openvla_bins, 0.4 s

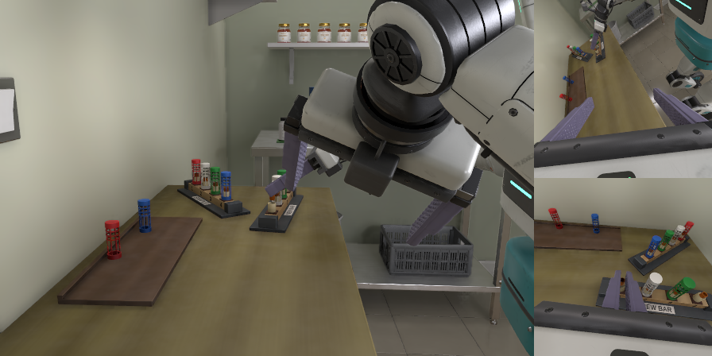R 13 24 1070, -80 53 29, 20 -21 96, 11. L 92 27 499, -1 43 90, 90 41 -18, 128. Base. Camera 1196, 0 -98 -22

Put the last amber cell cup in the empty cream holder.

127 133 129 128 129 127 12 128 128 128 128 128 128 255 128 128 128
